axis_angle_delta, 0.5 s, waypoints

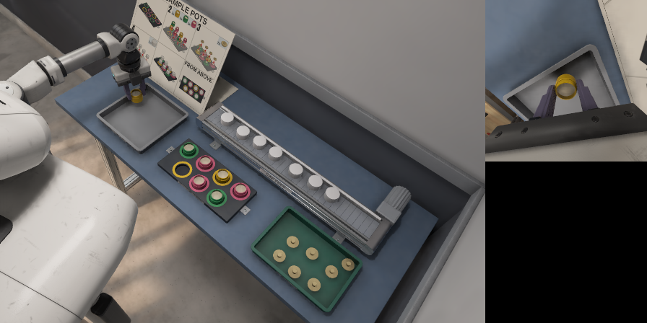R 751 224 53, -1 0 -100, 83 -56 0, 38. Base. Camera 39 -418 1004, 54 18 -82, 42 -91 8

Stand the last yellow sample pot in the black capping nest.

position: -5.4 -8.6 3.2; gripper: 2.8
